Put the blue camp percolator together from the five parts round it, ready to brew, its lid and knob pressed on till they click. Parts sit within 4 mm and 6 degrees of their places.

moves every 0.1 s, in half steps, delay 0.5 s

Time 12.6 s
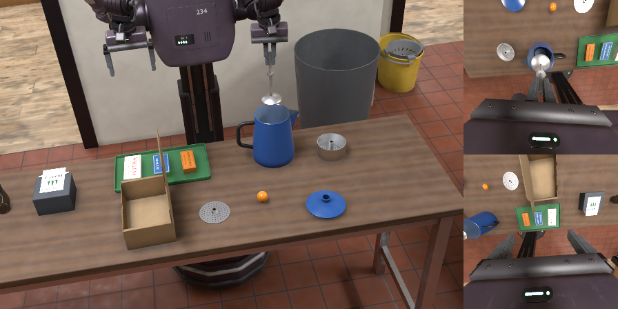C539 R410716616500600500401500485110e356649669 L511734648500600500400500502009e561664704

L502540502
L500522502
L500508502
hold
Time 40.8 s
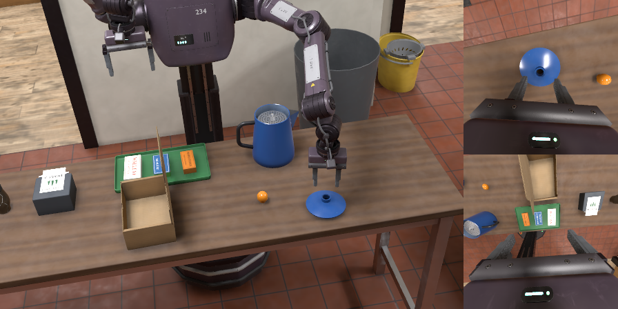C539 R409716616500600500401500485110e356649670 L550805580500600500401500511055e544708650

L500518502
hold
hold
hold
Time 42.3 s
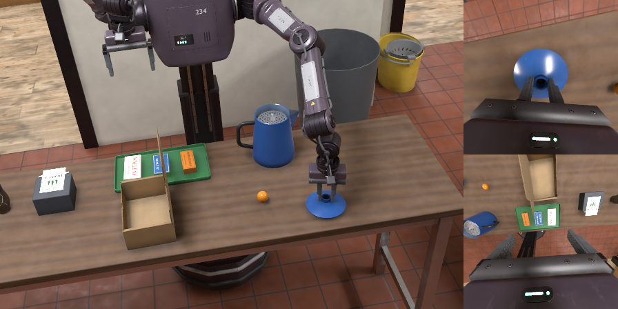C539 R409716616500600500401500485110e356649670 L550820581500600500401500511029e540719648

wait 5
L498470504
L498436504
L498410506
L494402512
L492398516
L488400522
L481404532500500500500e527440532
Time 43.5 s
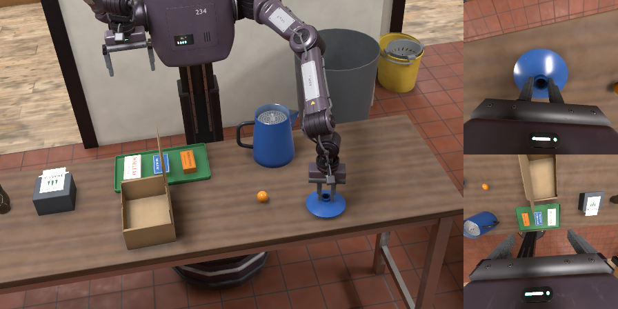C539 R409716616500600500401500485110e356649670 L550818581500600500401500512028e541718649

L477412542e525432538
L469424557e527440544
L461436569e529448553
L457450579e527454554
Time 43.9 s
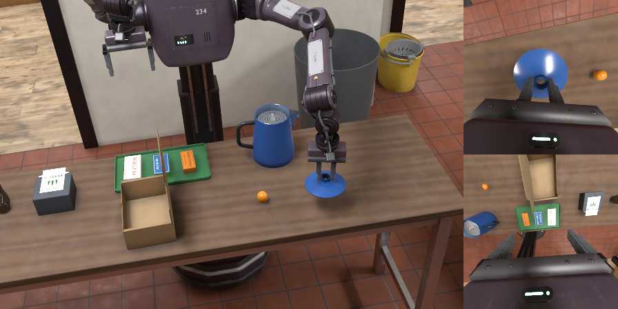C539 R409716616500600500401500485110e356649670 L549797583500600500401500512028e548705653

L453464585e525462554
L450470587e525474552
L450470587e519474550
L448470587e517478550
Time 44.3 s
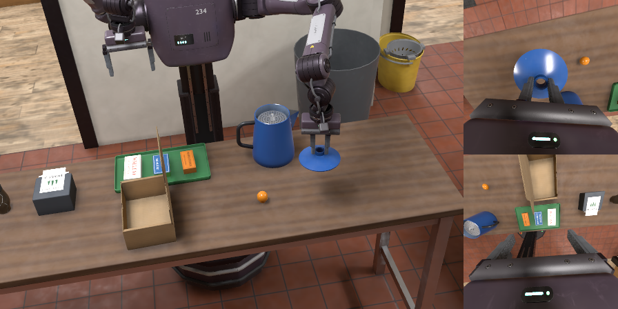C539 R409716616500600500401500485110e356649670 L544778591500600500401500512028e555692663

L448468587e511478546
L450468587e509478546
L450472587e507482542
L451484585e503482538
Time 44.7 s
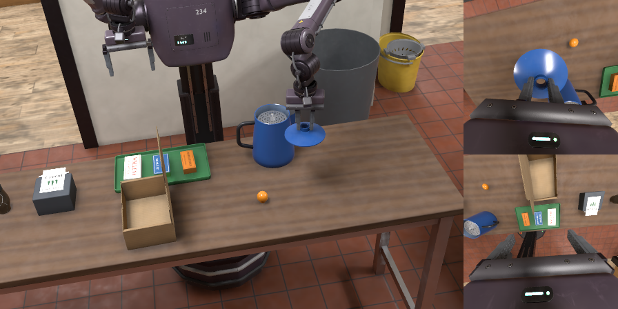C539 R409715616500600500401500485110e356649670 L534768609500600499401500512028e562683676

L453500581e503488530
L461526567
L471550550
L484556528
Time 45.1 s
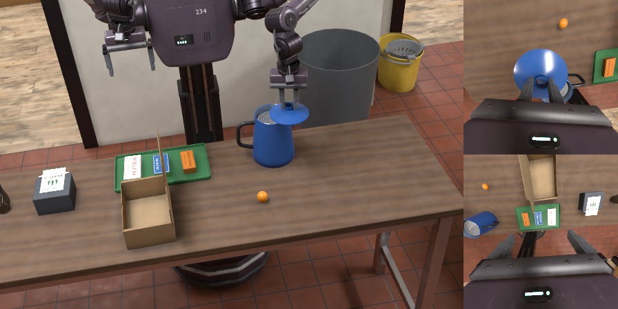C539 R409716616500600500401500485110e356649670 L523761628500600499401500512028e565679687

L494548512
L496528506
L498510504
hold
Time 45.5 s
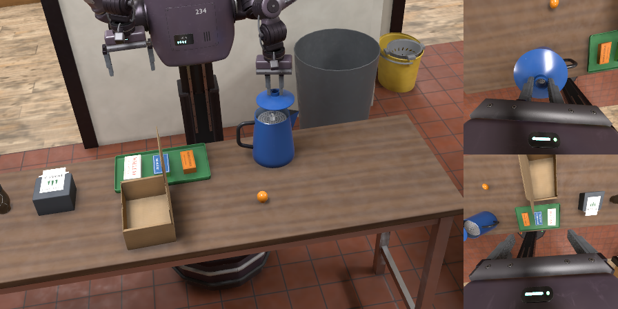C539 R409715616500600500401500485110e356649669 L514761645500600499401500512028e567677694

hold
hold
hold
L500500500
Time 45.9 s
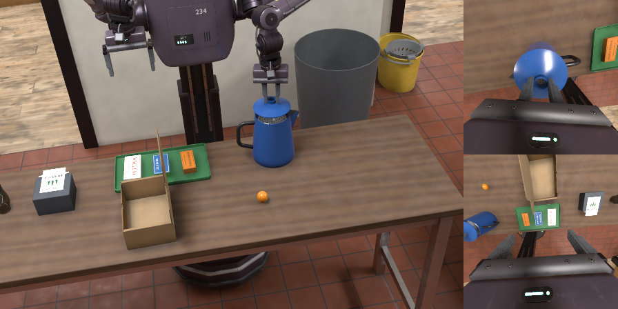C539 R410716615500600500401500485110e356649669 L511771648500600500401500511028e568681691

hold
hold
hold
L500516502
L500530502
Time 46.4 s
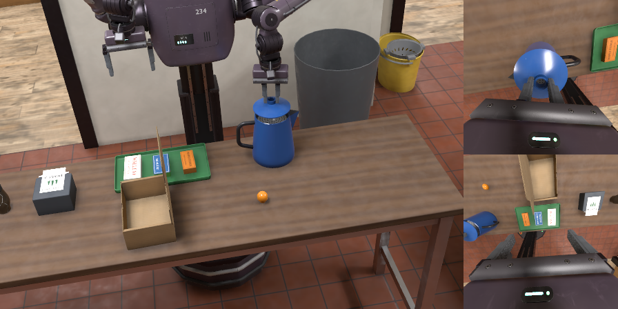C539 R409716616500600500401500485110e356649669 L511771648500600500401500511028e568681691

L500530502
L500526502
L498524502
L498522502
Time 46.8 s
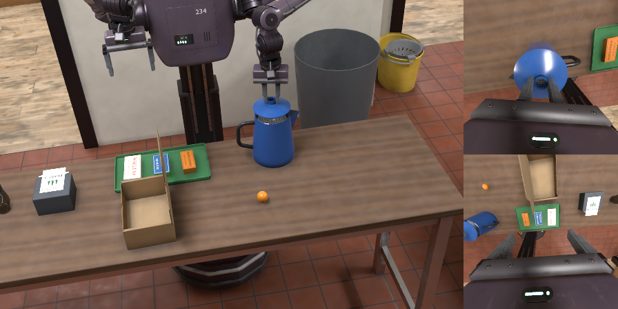C539 R409716616500600500401500485110e356649669 L512771648500600500401500512028e568681691

L498528502
L500534502e502522488
hold
hold
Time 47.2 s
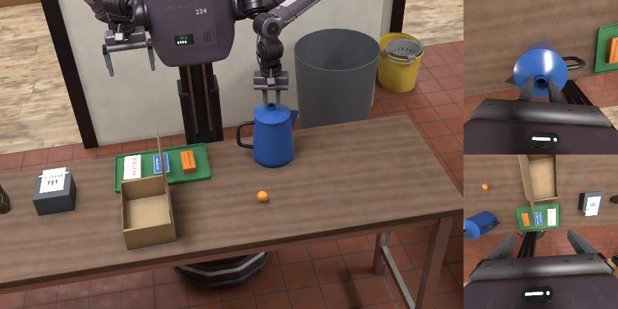C539 R409715616500600500401500485110e356649669 L512777648500600500401500512028e568683689

L500522502
L500512502e500512496
L500506502e502512498
L498500502
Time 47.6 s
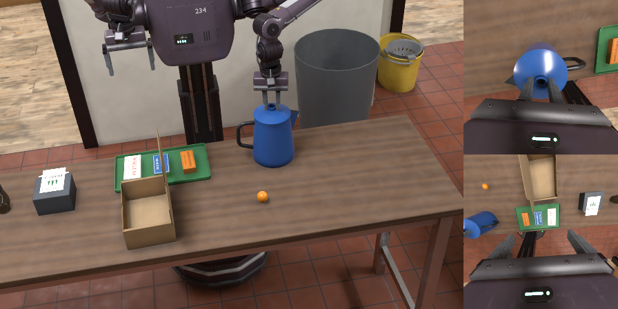C539 R409715616500600500401500485110e356649669 L512778648500600499401500512028e568684688

L498498502500500500500
hold
hold
L498498502500500500532
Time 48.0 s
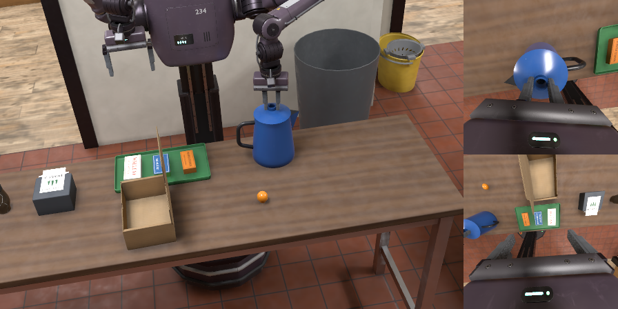C539 R409716616500600500401500485110e356649669 L512778648500600500401500512028e568685688

hold
hold
hold
hold
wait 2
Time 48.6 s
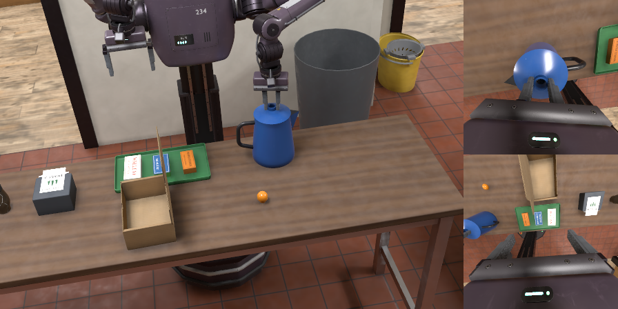C539 R409715616500600500401500485110e356649670 L512778648500600500401500512028e569686688

hold
hold
hold
L500502504
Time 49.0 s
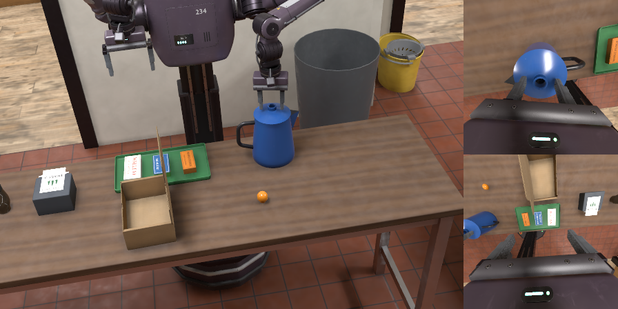C539 R409715616500600500401500485110e356649670 L511777648500600500401500512060e569686688

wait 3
L498474500
L498450494
L494454474
L489472450
L483496424e461472441
L480516406e451478425
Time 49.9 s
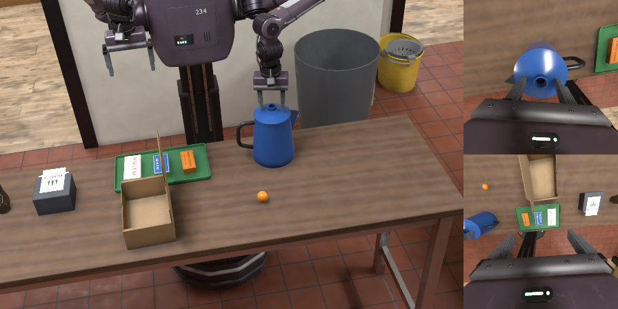C539 R409715616500600500401500485110e356649669 L512777648500600500401500512060e569686688

L478526400e447490421
L478530400e445500423
L478530400e443508425
L478530402e439512429
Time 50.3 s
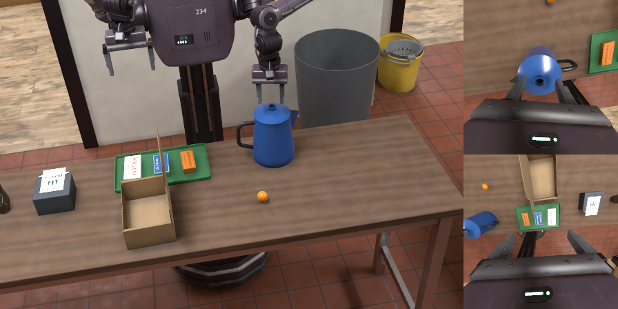C539 R409715616500600500401500485110e356649670 L510768642500600500401500511060e566682687

L480538404e437520433
L482548408e439530437
L485568426
L489586446e463566451
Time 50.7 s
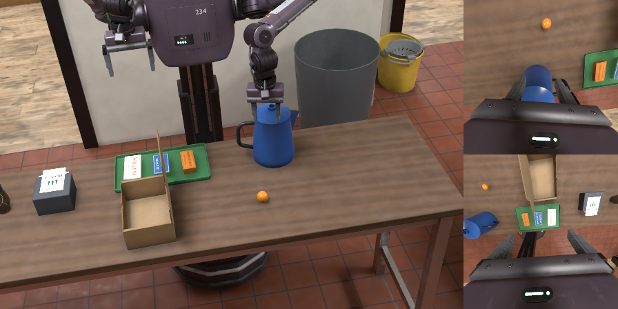C539 R409716615500600500401500485110e356649669 L506772620500600500401500512060e555679670

L495600466e475576462
L498600480e478566472
L500584492
L500562500
